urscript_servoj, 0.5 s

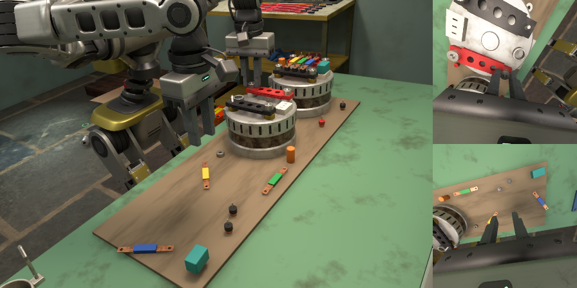R joints 120 44 -116 78 -68 91 28, 510 -290 1033, 0 0 -100, 3 -100 0, 31. L joints 122 17 -114 100 -61 74 172, 403 35 991, 0 0 -100, -98 -18 0, 19. Torso joints 371. Base. Camera 890 -689 1338, -56 64 -52, 79 61 -10
servoj([2.1000, 0.7655, -2.0283, 1.3636, -1.1901, 1.5803, 0.4824]) # right
rq_move(183) # right
servoj([2.1308, 0.3049, -1.9850, 1.7452, -1.0636, 1.2894, 3.0077]) # left
rq_move(210) # left
set_torso([0.371])
set_base([0.000, 0.000, 0.0000])

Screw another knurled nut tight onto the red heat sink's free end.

servoj([2.0730, 0.3260, -1.9179, 1.7466, -1.1215, 1.3408, 2.5586]) # left
rq_move(225) # left
